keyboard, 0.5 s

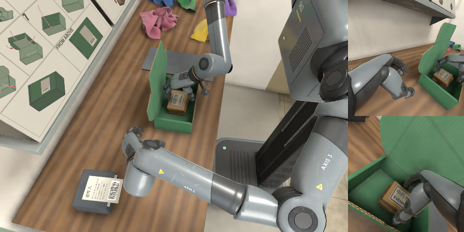R 32 734 600, 1 100 8, -99 0 17, 80, tips 17 -11 122, 27 84 125, 6 86 125, -16 87 121. L -79 675 371, 39 71 59, 83 2 -56, 47, tips 17 -15 124, 26 -79 125, 6 -78 124, -15 -79 121. Base. Camera 808, 2 83 56, 100 -2 0

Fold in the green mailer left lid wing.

R> d2 r8 s3 k3 l1 x35 thumb 0 21 1 index -1 -11 0 middle 0 -12 0 ring 1 -12 0 L> a56 f6 w43 i7 q9 l8
